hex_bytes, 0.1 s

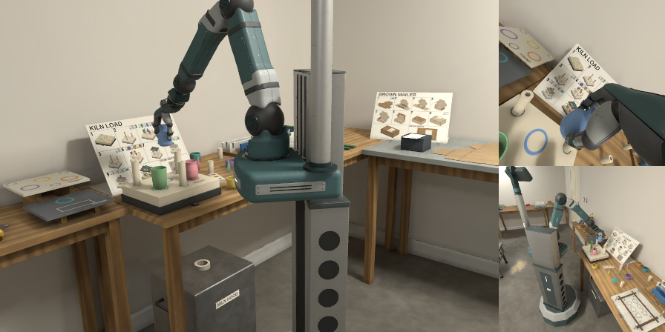R -329 293 1600, -6 100 7, -71 -9 70, 43, tips 15 16 124, 21 74 125, 4 74 125. Base. Camera 1326, -1 25 97, 100 3 0

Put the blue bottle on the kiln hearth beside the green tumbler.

82C7D1920800800800B3D800800800800800800800800800800800800
